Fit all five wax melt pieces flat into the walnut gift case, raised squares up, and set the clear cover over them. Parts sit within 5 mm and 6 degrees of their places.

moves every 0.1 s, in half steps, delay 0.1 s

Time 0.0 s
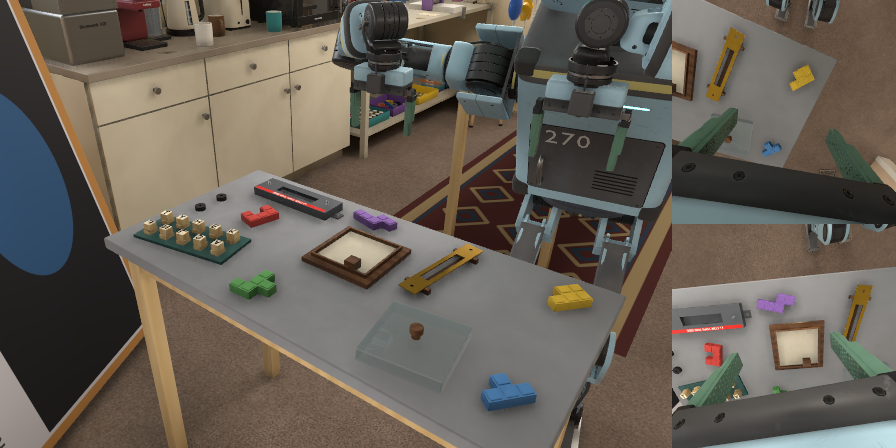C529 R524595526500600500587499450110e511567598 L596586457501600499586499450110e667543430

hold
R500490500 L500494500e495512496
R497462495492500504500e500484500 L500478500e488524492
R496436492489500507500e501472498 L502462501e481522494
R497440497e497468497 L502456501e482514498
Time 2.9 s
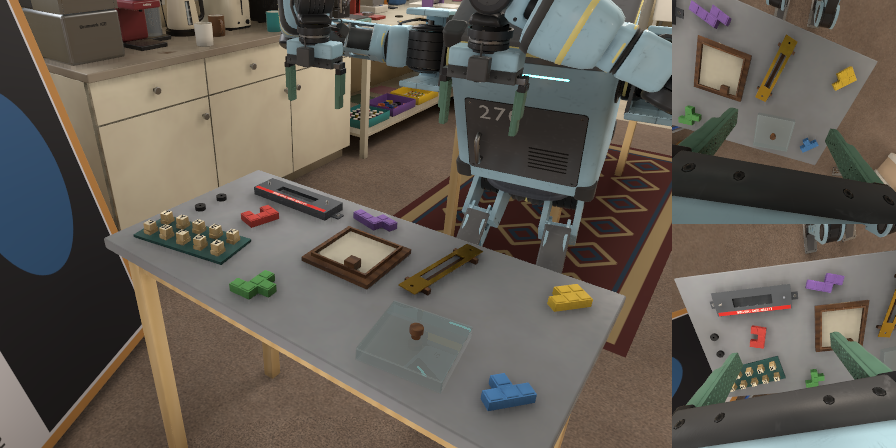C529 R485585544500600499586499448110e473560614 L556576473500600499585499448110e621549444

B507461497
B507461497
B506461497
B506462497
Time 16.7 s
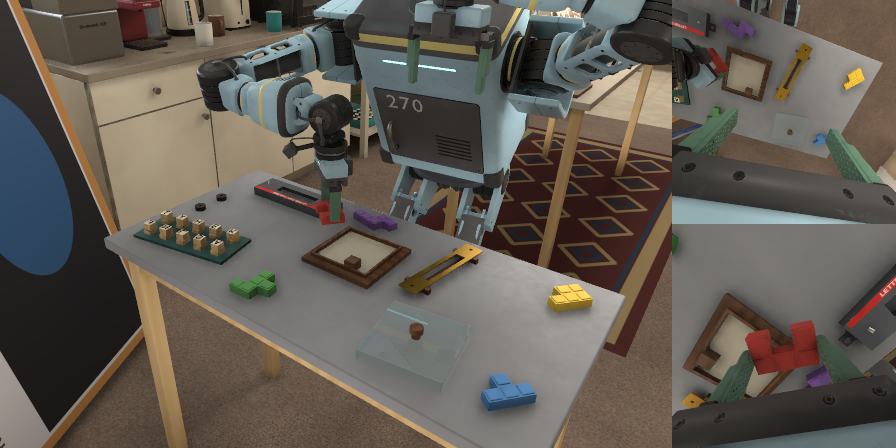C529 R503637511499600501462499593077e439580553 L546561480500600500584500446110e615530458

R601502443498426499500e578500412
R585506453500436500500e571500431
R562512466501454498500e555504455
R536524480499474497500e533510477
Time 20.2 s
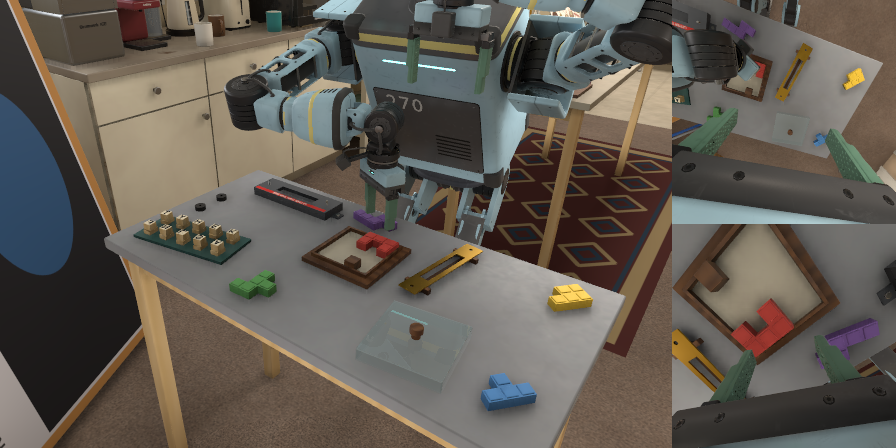C529 R524640511500600499472501596074e452585541 L546561480500600500584500446110e615531458

R504500550500584500500
R504500550500586500495
R505500548501586498500
R505500548503584499500
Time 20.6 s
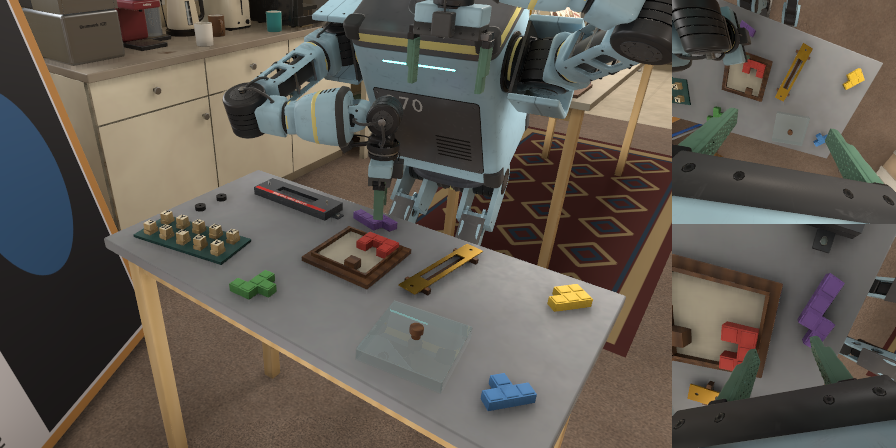C529 R525640522500600499534501594064e451592544 L546561480500600500584500446110e615530458

R504502546502580501500e500522513
R505506542500574500500e494500504
R504510533500554500500e495496503
R500514519500532500500e498506506
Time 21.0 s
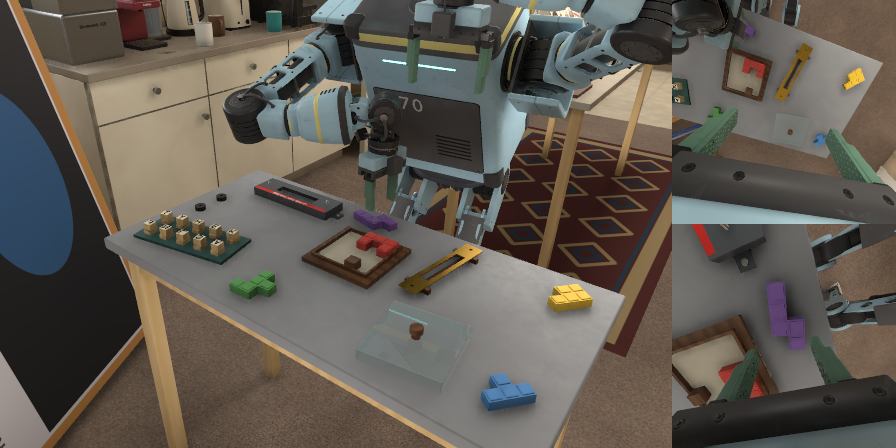C529 R526641530500600500574500567064e451594546 L546562480500600500584500446110e615530458

R501510509500516500500
R501504503
hold
hold
R500512500
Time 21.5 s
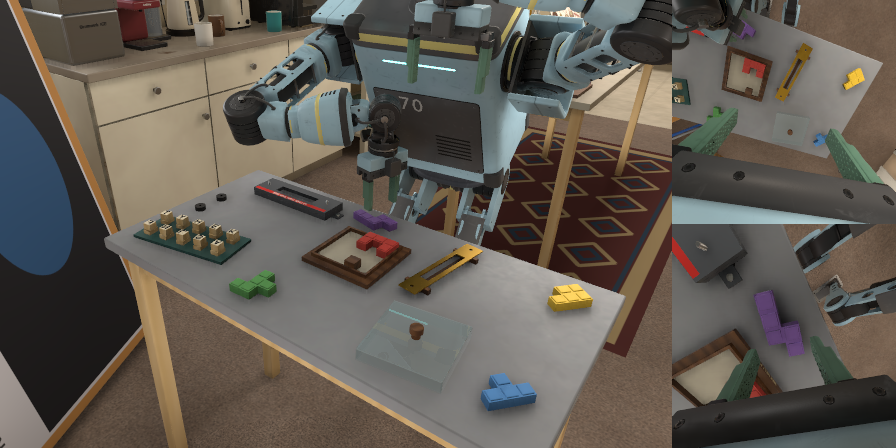C529 R526642531500600500580500559064e451595547 L546561480500600500584500446110e615530458

R497526501
R497540503
R499546504
R499540502
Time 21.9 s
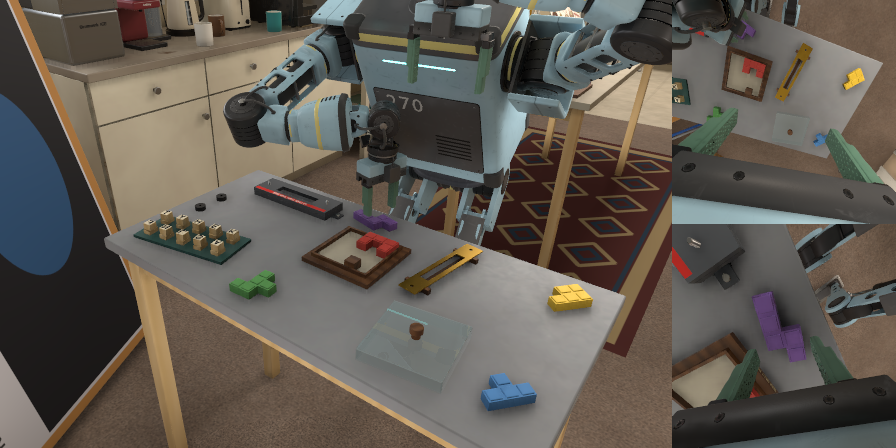C529 R526649532500600500580500560064e451599549 L546561480500600500584500446110e615530458

R500528500
R500516500
hold
hold
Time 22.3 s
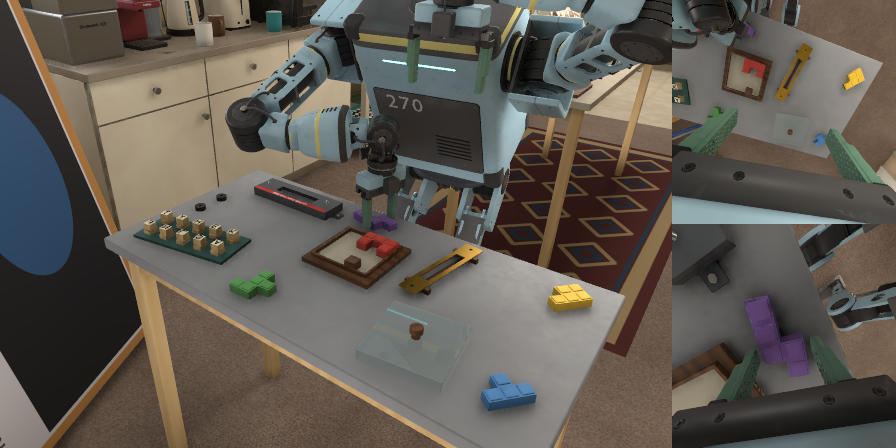C529 R526654532500600500580500560064e451601550 L546561480500600500584500446110e615530458

hold
R500500500500502500495
hold
hold
R500500500500500500495
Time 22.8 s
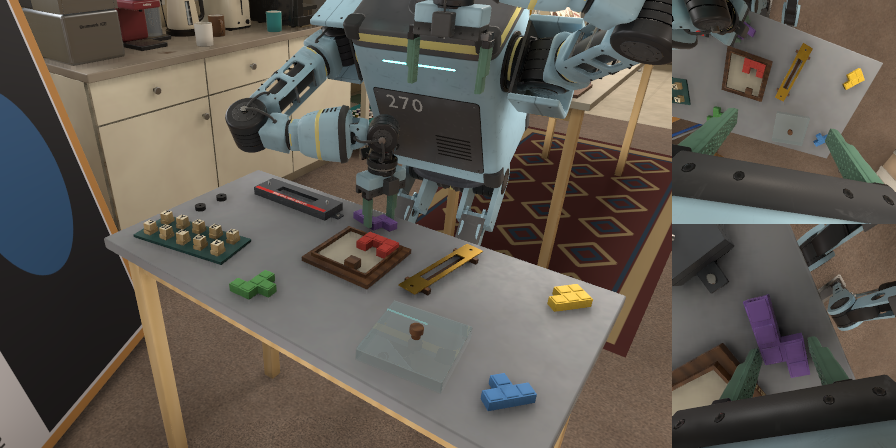C529 R526654532500600500581500559059e451601550 L546561480500600500584500446110e615530458

hold
R500500500500500500495
hold
R500500500500498500495
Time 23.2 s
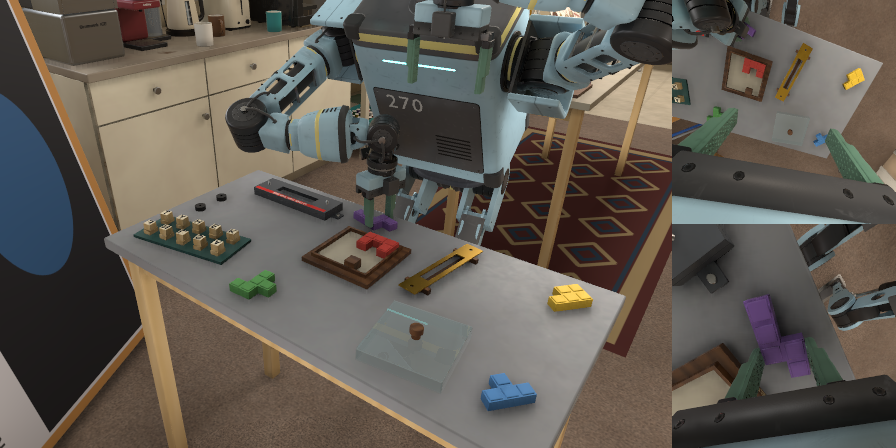C529 R526654532500600500581500559051e451601550 L546561480500600500584500446110e615530458

hold
hold
R500490500
R500474500
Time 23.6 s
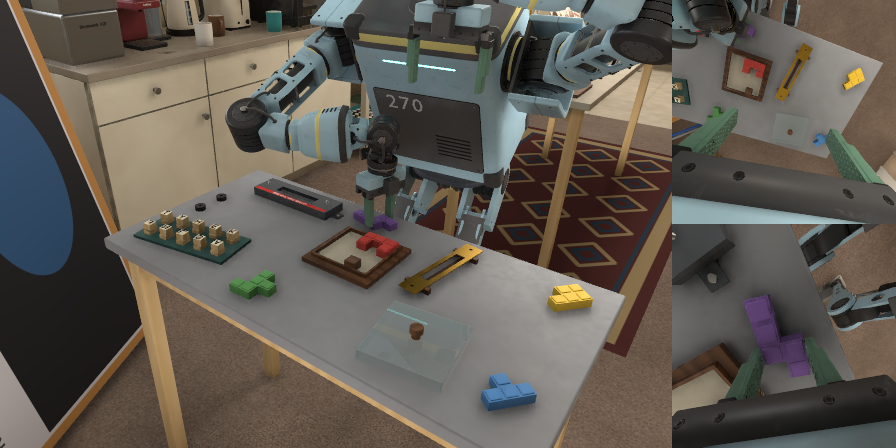C529 R526654532500600500580500560051e451601550 L546561480500600500584500446110e615530458

R499452497502498501500
R498430493502494501500
R499430478501474498500
R495452458500446500500
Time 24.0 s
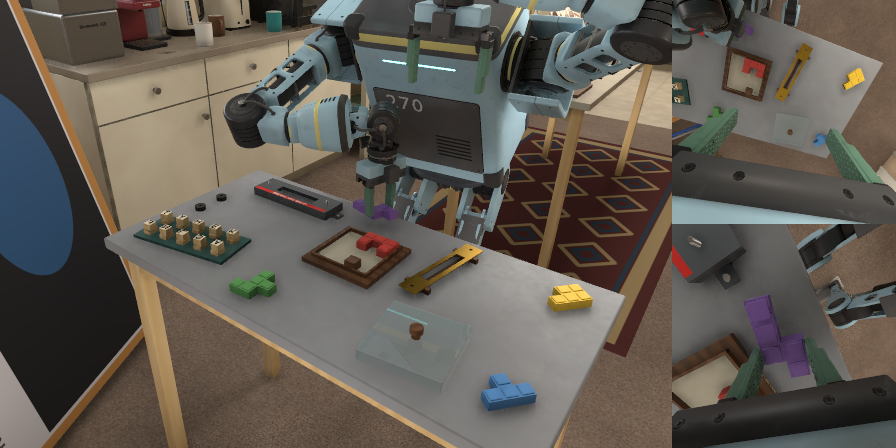C529 R525642531500600500578500563051e450594547 L546561480500600500584500446110e615530458

R490476442500426500500
R490492435500420500500
R490498435500418500500
R490500435499418502500e509464480
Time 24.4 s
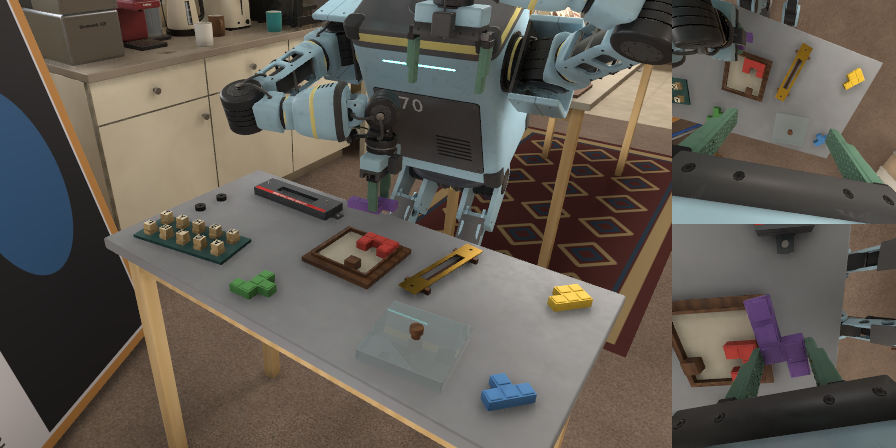C529 R524637519500600501535499594051e451586543 L546561480500600500584500446110e615530458

R492500436500418500500
R492500436500416500500
R490500435498416499500
R489500437498418499500
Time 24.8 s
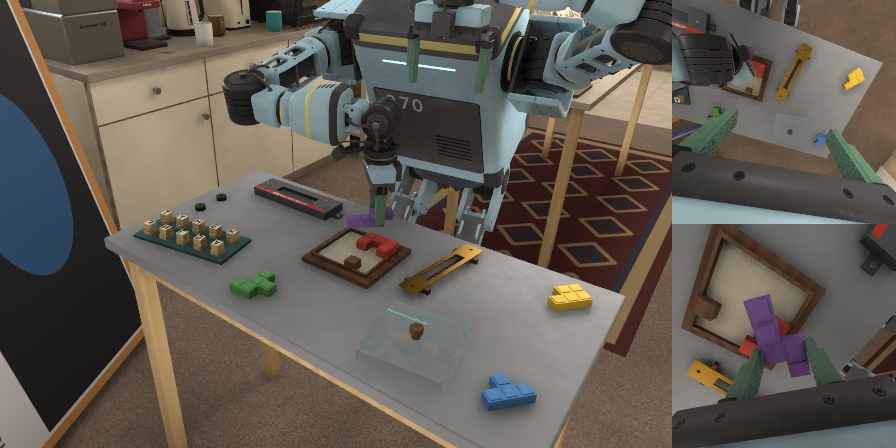C529 R522637505500600501474499597051e453580539 L546561480500600500584500446110e615530458

R491504440499422502500
R493512445499428502500
R494520460500446500500
R495526477500468500500
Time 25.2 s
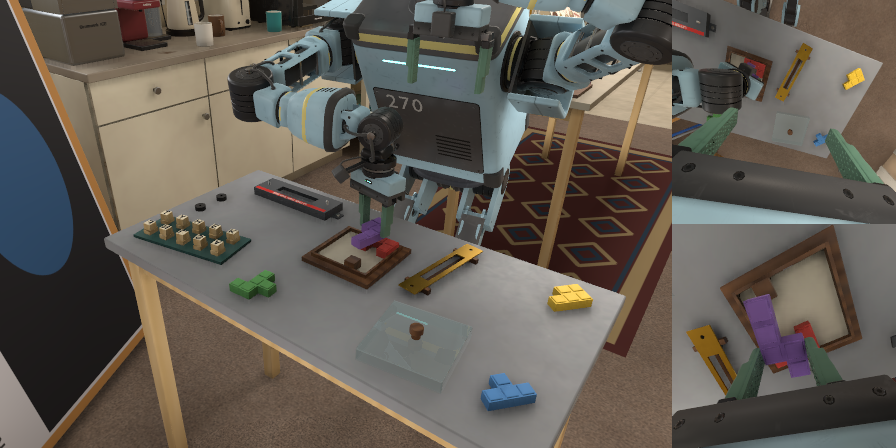C529 R520639494499600500432499573051e456579536 L546561480500600500584500446110e615530458

R497522491498486499500
hold
R500502500
hold
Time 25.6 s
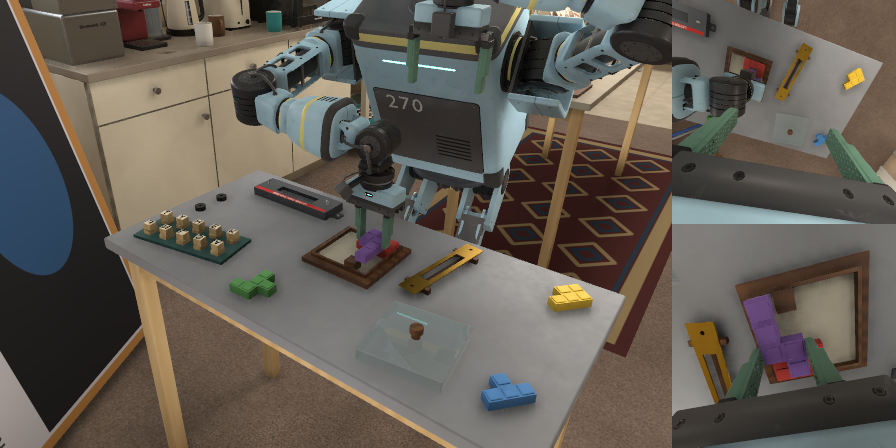C529 R519643490500600500421500562051e457580536 L546561480500600500584500446110e615530458

hold
R500506500501500498500
R500510500499500497500
R500510500499500497500
R500508500
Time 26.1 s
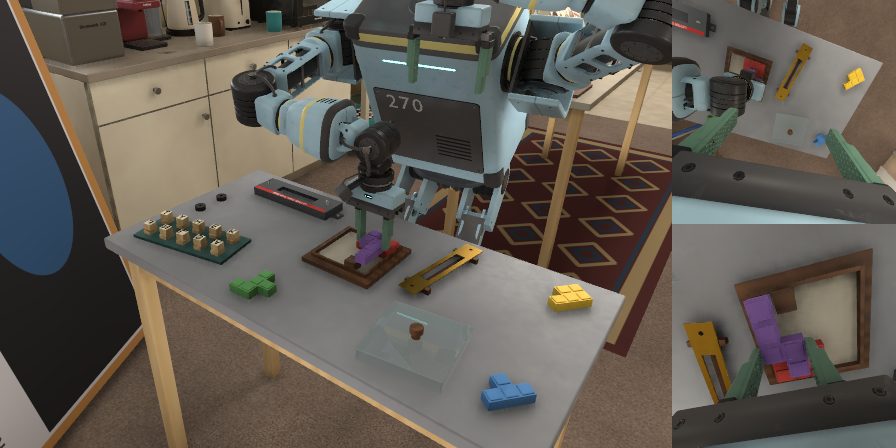C529 R519644490501600499421501562051e457581536 L546561480500600500584500446110e615530458

R500510500
R500512500
R500510500
hold
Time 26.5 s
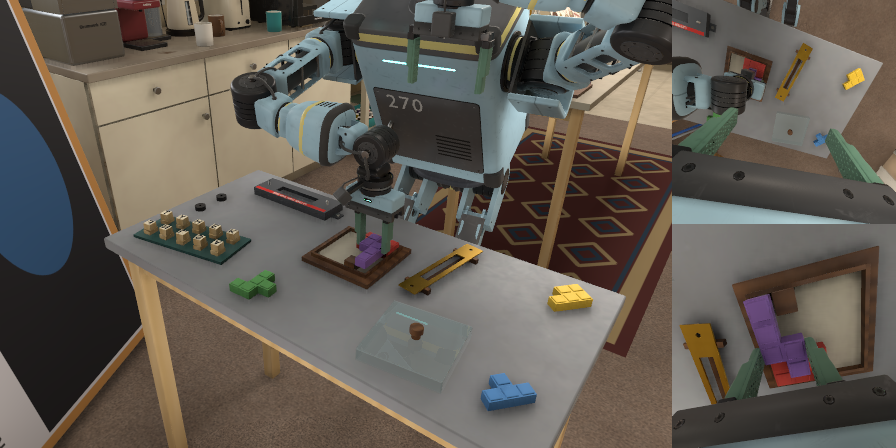C529 R519646490501600499421502562051e457583536 L546561480500600500584500446110e615530458

hold
hold
R499502502
R501506504
R501510504
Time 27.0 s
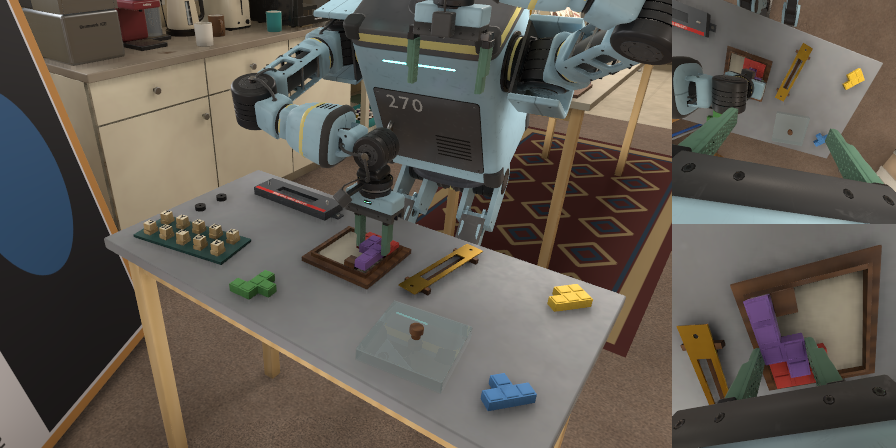C529 R519647491501600499421502562051e457583536 L546561480500600500584500446110e615530458

R499512502
R501512498
R501510498
R501506498
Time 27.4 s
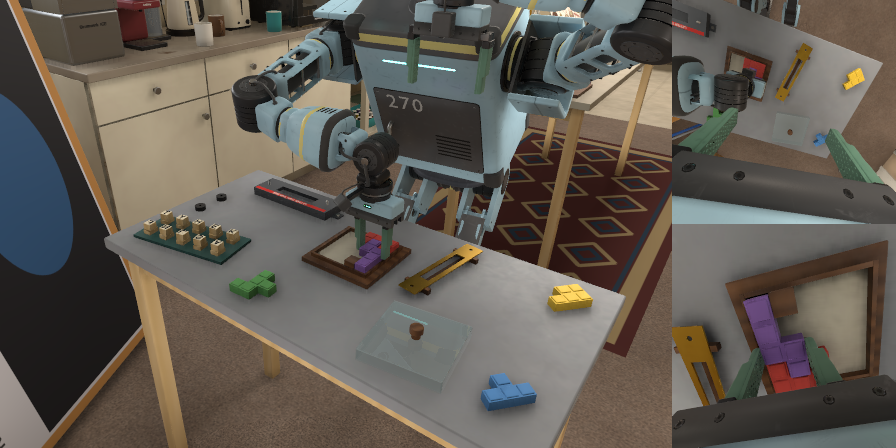C529 R520650491501600499421501562051e457585537 L546561480500600500584500446110e615530458

R500504500
hold
R500502500500500500510
R500502500500500500507
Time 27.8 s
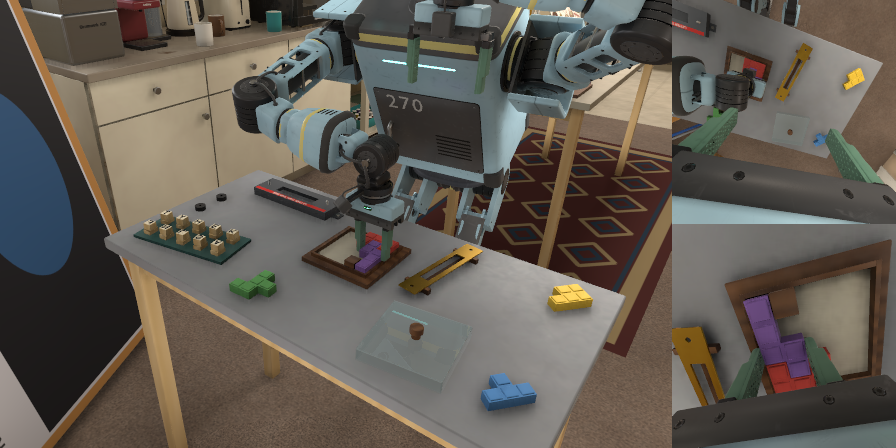C529 R520650491501600499421501562051e457585537 L546561480500600500584500446110e615530458

hold
hold
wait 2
R498482499500502500500e497484497
R492464497501506503500
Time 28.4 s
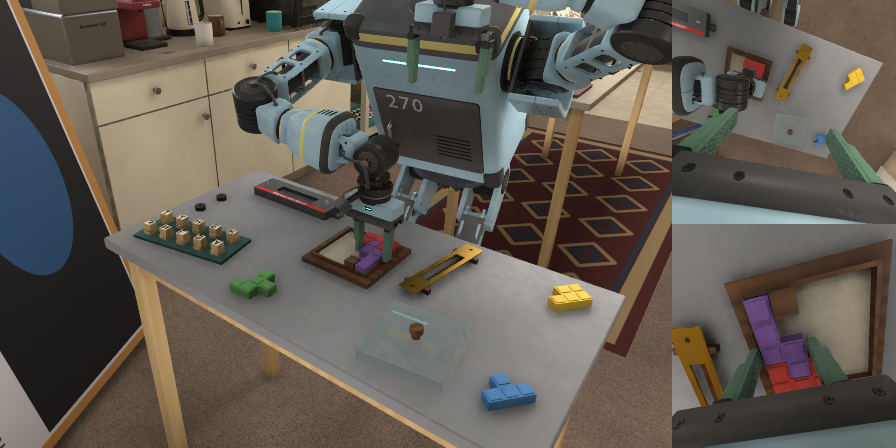C529 R520650491501600499421501562058e457585537 L546561480500600500584500446110e615530458

R472450489501518503500
R448452480500534500495
R417468470500552500500
R394490463502566501495
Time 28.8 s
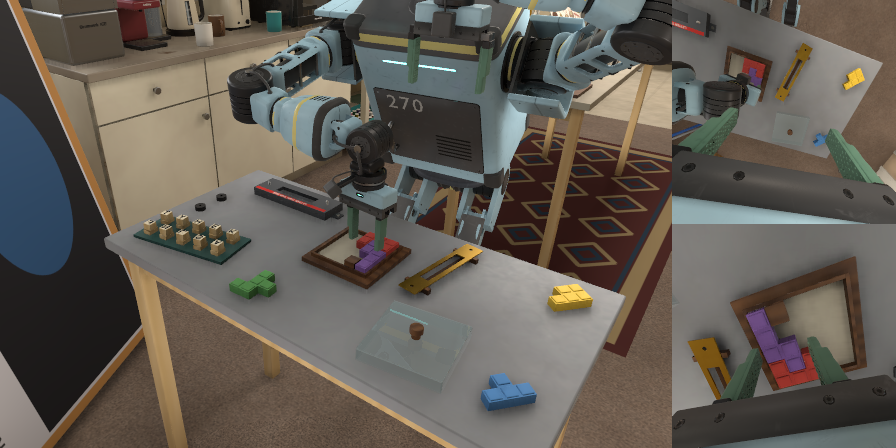C529 R514641489500600500430501572053e454579538 L546561480500600500584500446110e615531458

R385500459502574501500
R384502457499576502495e473492523
R384500457499576502500
R384498457500574500495
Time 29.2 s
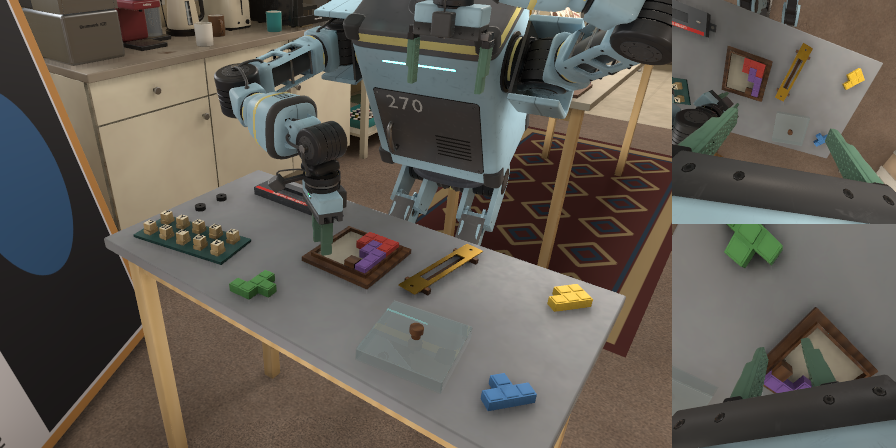C529 R490640480500600500476500597043e447578544 L546561480500600500584500446110e615530458

R384500457500574500500
R387502458499572502500
R402502465499564502500
R421504472499552502500
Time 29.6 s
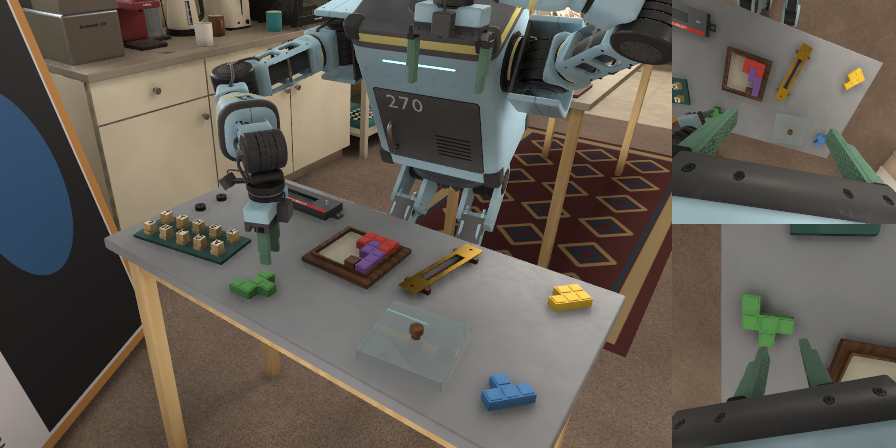C529 R465640471501600501530499595038e446578545 L546561480500600500584500446110e615530458

R446510478499534502500
R468516487499520502500
R487512496
hold
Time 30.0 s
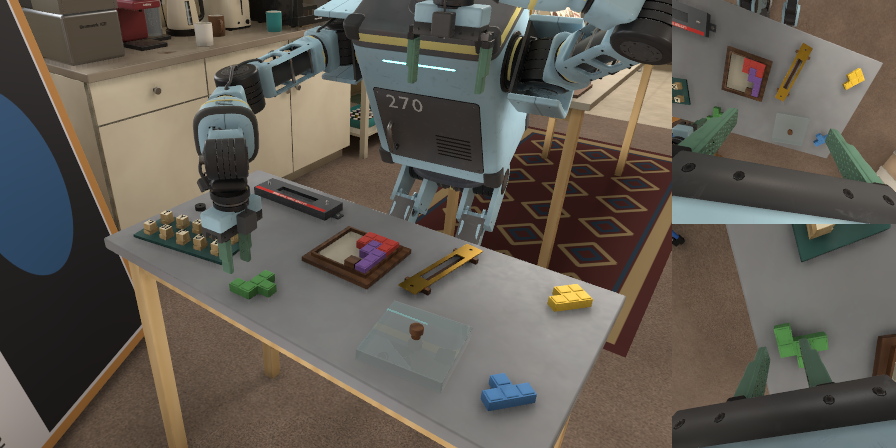C529 R452642466500600501557499582038e448579543 L546561480500600500584500446110e615530458

R501500498500500500500
hold
hold
R501512503
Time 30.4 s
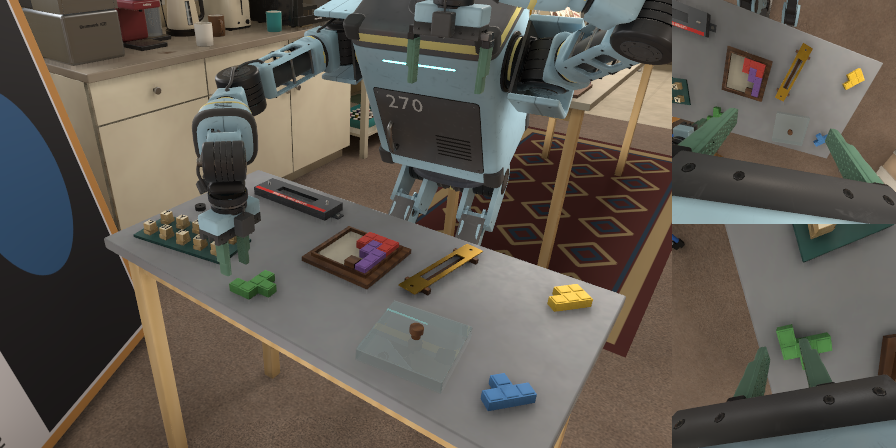C529 R452642466500600501557499582038e449579542 L546561480500600500584500446110e615530458

R503526503e501508503
R503538503500502500500e504512501
R504540501e506514500
R504538501
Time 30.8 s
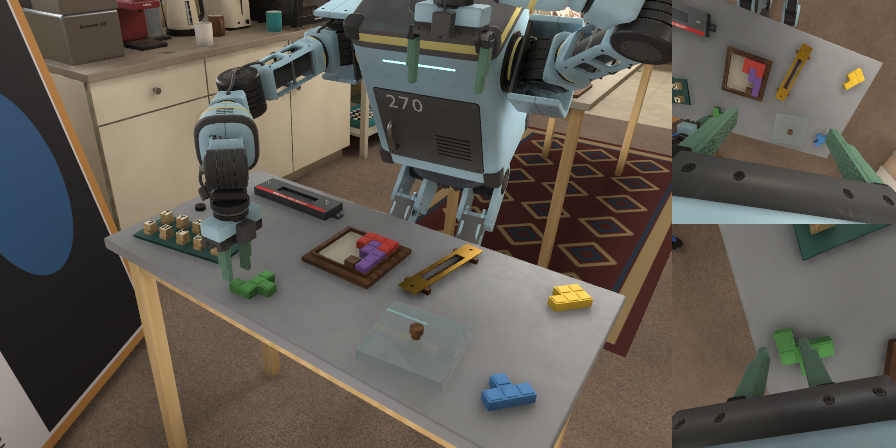C529 R453648466500600501558499582038e449582542 L546561480500600500584500446110e615530458

R502528501
R500514500
hold
hold
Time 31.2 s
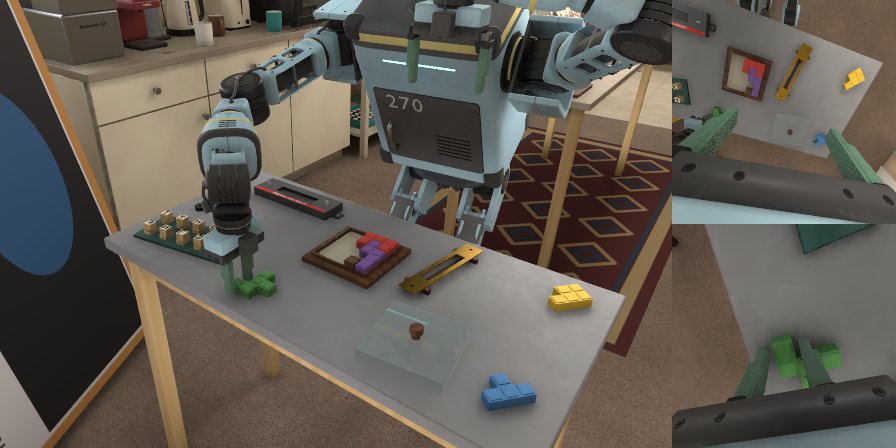C529 R453653467500600501558499582038e450584542 L546561480500600500584500446110e615530458

R500500500497500501495
hold
R500502500500500500495
hold
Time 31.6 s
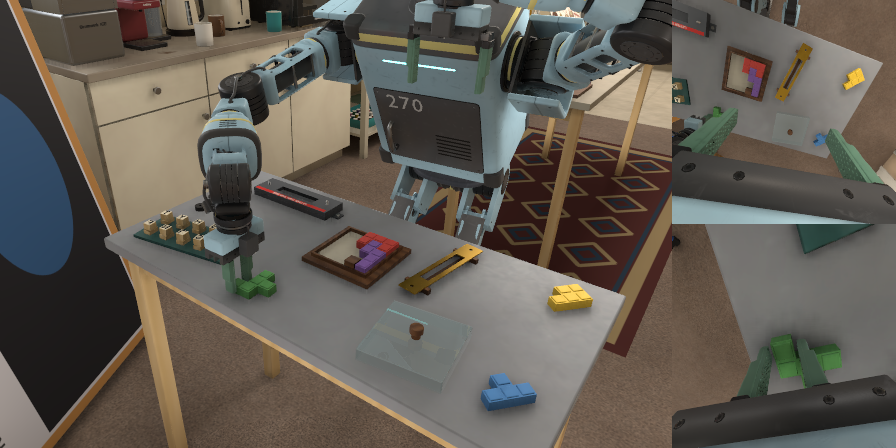C529 R453653467500600500558500582028e450584543 L546561480500600500584500446110e615530458

R500500500500500500495
hold
R500498500500500500495
hold
R500496500500500500495
